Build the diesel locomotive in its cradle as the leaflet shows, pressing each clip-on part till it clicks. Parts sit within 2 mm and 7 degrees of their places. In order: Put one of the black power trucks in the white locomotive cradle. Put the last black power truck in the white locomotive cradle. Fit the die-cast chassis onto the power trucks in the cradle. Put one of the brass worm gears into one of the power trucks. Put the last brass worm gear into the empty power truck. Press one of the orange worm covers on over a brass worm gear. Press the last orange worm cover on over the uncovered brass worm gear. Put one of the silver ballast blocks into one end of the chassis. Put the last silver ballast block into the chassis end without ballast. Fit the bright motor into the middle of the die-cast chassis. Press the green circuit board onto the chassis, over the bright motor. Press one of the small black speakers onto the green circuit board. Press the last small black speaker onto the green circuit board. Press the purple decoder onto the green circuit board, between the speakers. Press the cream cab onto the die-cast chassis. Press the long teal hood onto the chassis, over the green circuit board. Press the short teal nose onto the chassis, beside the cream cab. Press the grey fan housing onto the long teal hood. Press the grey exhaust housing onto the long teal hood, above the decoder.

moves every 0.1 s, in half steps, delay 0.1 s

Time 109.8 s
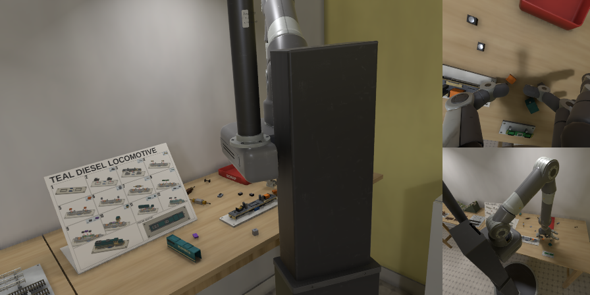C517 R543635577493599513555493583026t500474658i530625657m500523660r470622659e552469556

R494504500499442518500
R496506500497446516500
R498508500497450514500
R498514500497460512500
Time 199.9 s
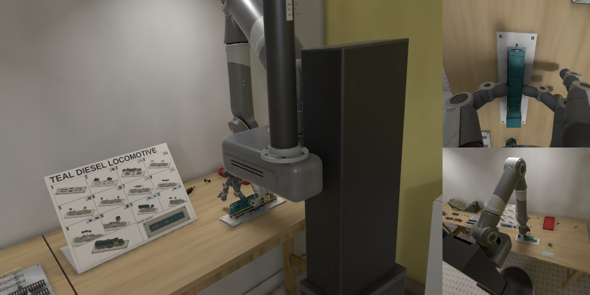C517 R511634536497600501439498579024t500473657i530595676m500520659r470595676e517466531

R500474500t500498500i500517490r500517490
R504468502500502500500i500516489r500516489
R512468507498506500500t500500501i500514489m500501501r500514490
R527476522498512500500i500511492r500511492
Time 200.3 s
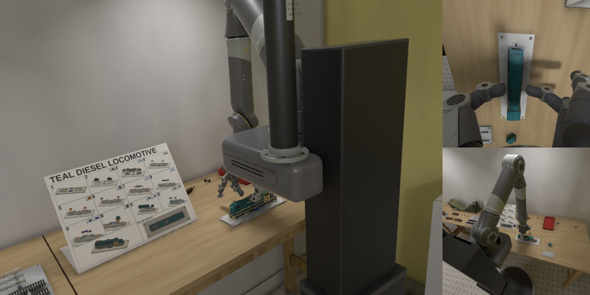C517 R511629537497600501439497579036t500469657i530613666m500528659r470613666e519462527

R546486535500520498500r500506495
R565494549500528498500i500503498
R578500559498532500500
R590506566498536500500
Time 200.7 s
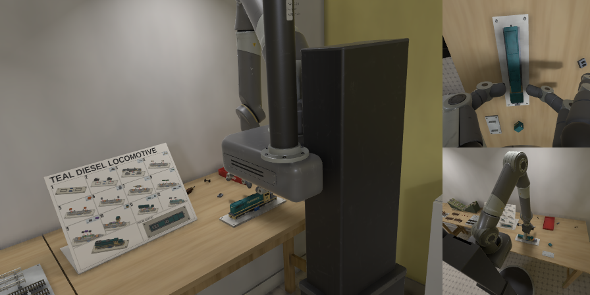C517 R520625544498600501452498588036t500469658i530624657m500529660r470624658e528459527

R594510569500536498500
R593512570500536498500
R592514568500536498500
R592518568500536498500i500501499
